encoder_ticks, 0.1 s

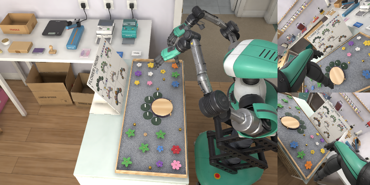R joints 2 87 49 118 100 -88 8, 423 -348 214, 2 -2 -100, 93 37 1, 96, tips 15 -12 123, 21 106 124, 4 106 125, -13 107 122, -28 104 102. L joints 139 11 -83 82 89 -97 70, 493 -62 305, 0 0 -100, -100 0 0, 96, tips 15 12 123, 21 -106 124, 4 -106 125, -13 -107 122, -28 -104 102. Torso joints 177. Base. Camera 515 883 1190, 10 -64 -76, -99 -9 -5
2074,3040,2602,3391,3191,1044,2137,96,15,-12,123,21,106,124,4,106,125,-13,107,122,-28,104,102,3631,2177,1102,2976,3060,947,2847,96,15,12,123,21,-106,124,4,-106,125,-13,-107,122,-28,-104,102,177,0,0,2048

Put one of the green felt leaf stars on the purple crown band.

2169,3049,2471,3411,3192,1084,2129,96,15,-12,123,21,106,124,4,106,125,-13,107,122,-28,104,102,3631,2175,1105,2974,3059,943,2846,96,15,12,123,21,-106,124,4,-106,125,-13,-107,122,-28,-104,102,176,0,0,2048
